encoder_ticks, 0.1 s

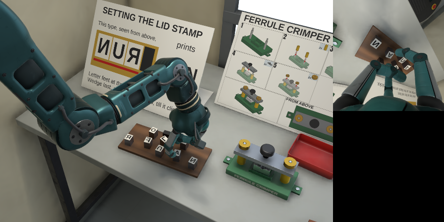R joints 12 12 81 -26 -79 -117, 450 -104 61, -5 17 -98, -29 94 18, 40, tips 0 30 106, 24 14 153, -24 14 152. Torso joints 814. Camera -122 -456 779, 62 43 -66, 56 -83 -1
2183,2188,2964,1748,1153,715,40,0,30,106,24,14,153,-24,14,152,814

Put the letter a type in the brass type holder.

2181,2187,2956,1744,1165,720,40,0,30,106,24,14,153,-24,13,152,814
